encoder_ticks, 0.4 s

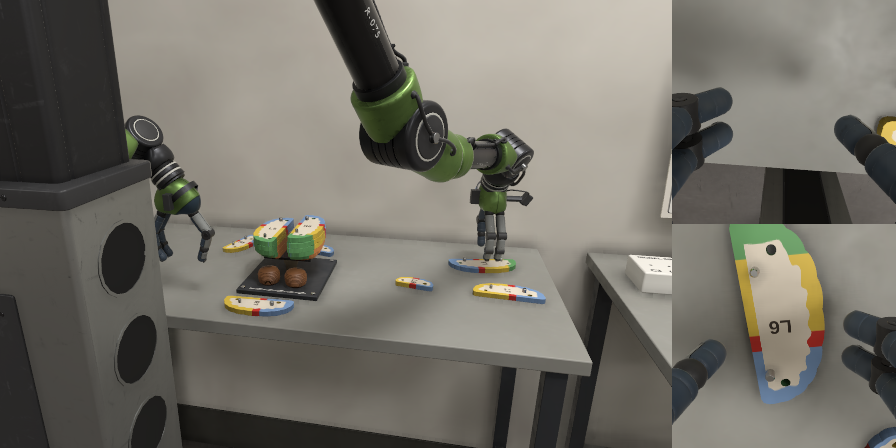R joints 34 29 56 31 -58 125, 605 -514 51, -2 0 -100, -98 -19 2, 71, tips 0 -45 146, 12 43 147, -12 43 147. L joints -10 -14 114 39 -91 104, 365 98 82, 0 0 -100, 0 -100 0, 62, tips 0 40 145, 12 -39 146, -12 -39 147. Torso joints 718. Base. Camera -474 -390 452, 93 19 -32, 20 -98 0
2432,2374,2682,2406,1383,3470,71,0,-45,146,12,43,147,-12,43,147,1932,1885,3343,2496,1014,3229,62,0,40,145,12,-39,146,-12,-39,147,718,0,0,2048

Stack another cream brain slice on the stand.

2433,2374,2664,2415,1401,3459,71,0,-44,146,12,43,147,-12,44,147,1932,1886,3342,2496,1014,3229,62,0,40,145,12,-38,147,-12,-39,147,718,0,0,2048
